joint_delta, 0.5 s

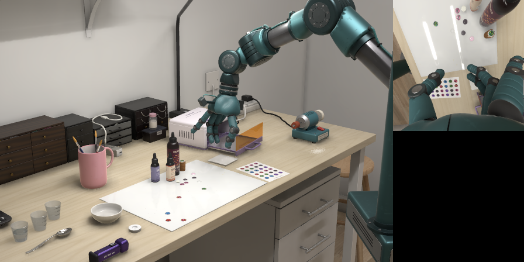R joints -43 47 78 -22 53 26, 450 525 113, -15 16 -97, 82 57 -3, 47, tips 0 -40 145, 35 100 132, 12 26 147, -12 26 147, -35 100 132. Camera -1246 676 702, 95 -4 -31, -5 -100 -1

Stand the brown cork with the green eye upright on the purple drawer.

R475614323453484750488t500510500i500503497m500498500r500498500l500503497
